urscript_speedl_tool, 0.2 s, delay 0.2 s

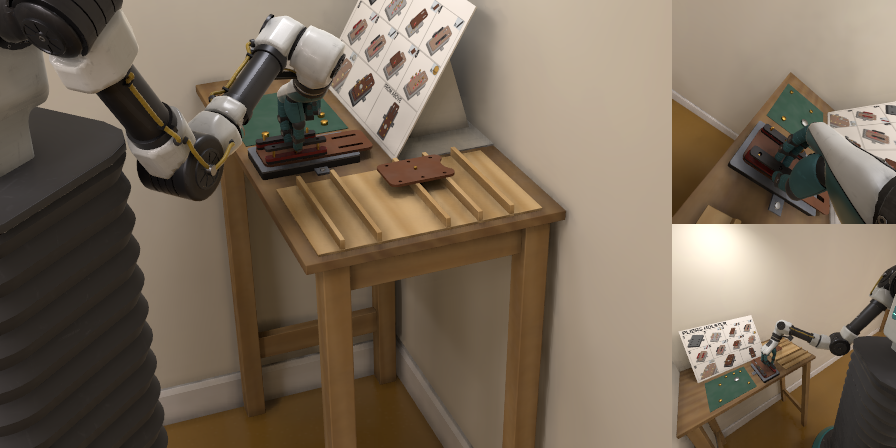R -102 801 1698, -2 100 3, -33 -3 94, 12, tips 15 33 124, 23 61 126, 6 60 125, -10 42 58, -22 42 52. Base. Camera 851, -2 50 87, 100 4 0

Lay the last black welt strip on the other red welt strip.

speedl(in_tool([0.002, -0.003, 0.021, 0.00, 0.00, 0.00]), a=5)
rq_move(255)
set_thumb([0.000, 0.000, 0.000])
set_index([0.000, 0.000, 0.000])
set_middle([0.000, 0.000, 0.000])
set_ring([0.000, 0.000, 0.000])
set_little([0.000, 0.000, 0.000])
set_base([0.000, 0.000, 0.00])
